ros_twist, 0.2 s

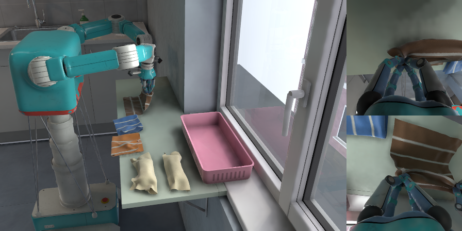R 454 16 120, -6 8 -100, 47 88 4, 0, tips 0 -4 123, 4 0 127, 0 7 127, -10 0 127. L 449 173 119, -6 -7 -100, 73 -69 0, 3, tips 0 9 124, 8 0 123, 0 -7 123, -9 0 123. Base. Camera 376 -1494 768, 12 88 -47, 99 -14 -1

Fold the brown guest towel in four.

right_twist: {linear: {x: 0.103, y: 0.002, z: -0.031}, angular: {x: 0.00, y: -0.11, z: 0.00}}
right_gripper: {position: 0.000}
right_thumb: {thumb_x: 0.000, thumb_y: 0.000, thumb_z: 0.000}
right_index: {index_x: 0.000, index_y: 0.000, index_z: 0.000}
right_middle: {middle_x: 0.000, middle_y: 0.000, middle_z: 0.000}
right_ring: {ring_x: 0.000, ring_y: 0.000, ring_z: 0.000}
left_twist: {linear: {x: 0.105, y: -0.001, z: -0.030}, angular: {x: 0.00, y: -0.08, z: 0.00}}
left_gripper: {position: 0.000}
left_thumb: {thumb_x: 0.000, thumb_y: 0.000, thumb_z: 0.000}
left_index: {index_x: 0.000, index_y: 0.000, index_z: 0.000}
left_middle: {middle_x: 0.000, middle_y: 0.000, middle_z: 0.000}
left_ring: {ring_x: 0.000, ring_y: 0.000, ring_z: 0.000}
cmd_vel: {linear: {x: 0.000, y: 0.000}, angular: {z: 0.00}}
